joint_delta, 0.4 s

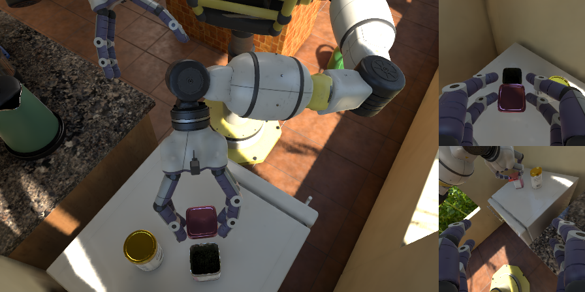R joints 76 57 -37 140 -91 78 -32, 533 -177 256, 50 60 -62, 52 -78 -34, 202, tips 29 -117 235, 29 116 235, -29 116 235, -29 -116 235. L joints 95 13 -77 80 -132 101 -10, 944 122 180, 63 27 -73, 38 -92 -1, 69, tips 29 47 234, 29 -47 234, -29 -50 235, -29 50 235. Torso joints 485. Camera 1144 221 933, -48 -14 -87, -28 96 0

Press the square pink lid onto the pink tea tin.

R498501500502498498500500r500500500 L502493495417496441448501t500500500i500500500m500529493r500470493 T502
